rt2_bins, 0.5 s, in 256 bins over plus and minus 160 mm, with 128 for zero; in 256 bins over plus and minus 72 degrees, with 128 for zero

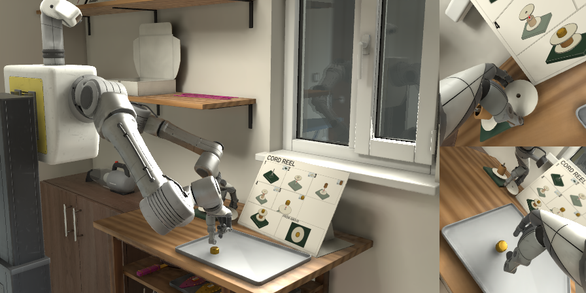R 428 -324 50, 2 0 -100, 94 34 2, 25, tips 15 22 122, 17 80 123, 7 47 80, -11 43 71. L 679 -118 46, 0 12 -99, -100 -4 0, 75, tips 11 -4 135, 26 -99 136, 7 -91 135, -11 -46 60. Base. Camera -703 -1446 673, 70 69 -19, 70 -72 -1

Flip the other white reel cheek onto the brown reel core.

0 128 128 128 128 128 128 194 128 128 128 128 128 128 128 128 128 128 128 128 132 151 184 118 131 124 134 128 125 127 128 134 127 128 131 127 128 128 128 128 128 128
